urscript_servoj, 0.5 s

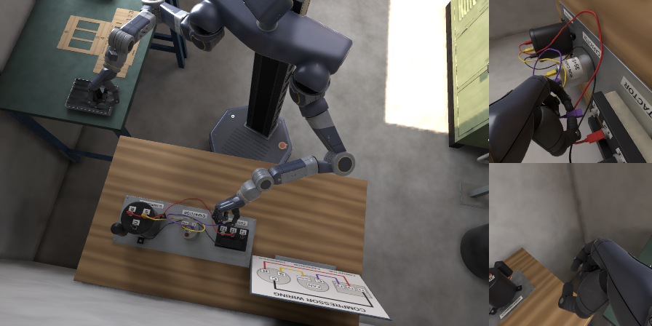R joints 93 74 -68 112 71 -58 75, 500 -360 264, 51 57 -64, 74 -67 0, 11, tips 17 29 107, 18 65 108, 6 44 74, -10 40 66, -21 39 60. L joints 61 59 -94 100 20 -33 -28, 613 204 94, 80 34 -49, -39 92 0, 2, tips 18 -34 106, 20 -56 109, 7 -45 62, -10 -44 56, -22 -42 50. Torso joints 541. Base. Camera 751 313 1360, -30 -13 -95, -53 85 5
servoj([1.6242, 1.2972, -1.1856, 1.9629, 1.2466, -1.0058, 1.3077]) # right
rq_move(227) # right
set_thumb([0.017, 0.029, 0.107]) # right
set_index([0.018, 0.065, 0.108]) # right
set_middle([0.006, 0.044, 0.074]) # right
set_ring([-0.010, 0.040, 0.066]) # right
set_little([-0.021, 0.039, 0.060]) # right
servoj([1.0644, 1.0340, -1.6371, 1.7511, 0.3427, -0.5751, -0.4889]) # left
rq_move(251) # left
set_thumb([0.018, -0.034, 0.106]) # left
set_index([0.020, -0.056, 0.109]) # left
set_middle([0.007, -0.045, 0.062]) # left
set_ring([-0.010, -0.044, 0.056]) # left
set_little([-0.022, -0.042, 0.050]) # left
set_torso([0.541])
set_base([0.000, 0.000, 0.0000])

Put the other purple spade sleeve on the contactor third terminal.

servoj([1.6259, 1.2969, -1.1850, 1.9643, 1.2477, -1.0060, 1.3071]) # right
set_thumb([0.018, 0.028, 0.107]) # right
set_middle([0.006, 0.044, 0.073]) # right
set_ring([-0.010, 0.041, 0.065]) # right
set_little([-0.021, 0.039, 0.059]) # right
servoj([1.0259, 1.0506, -1.6242, 1.6565, 0.3639, -0.5087, -0.5034]) # left
rq_move(255) # left
set_thumb([0.019, -0.044, 0.101]) # left
set_index([0.021, -0.045, 0.101]) # left
set_ring([-0.010, -0.043, 0.055]) # left
set_little([-0.021, -0.042, 0.050]) # left
